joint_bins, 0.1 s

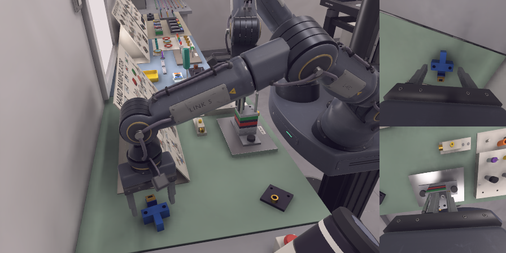R joints -12 41 42 106 -43 68 -101, 344 31 891, -1 -2 -100, -5 -100 2, 17. L joints 9 54 1 53 -22 71 -78, 629 319 829, 0 0 -100, 97 23 0, 76. Torso joints 430. Base. Camera 587 753 1323, -10 -82 -56, -99 14 -4

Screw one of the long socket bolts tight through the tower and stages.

128 128 128 128 128 128 128 0 128 128 128 128 128 128 128 177 128 128 128 128
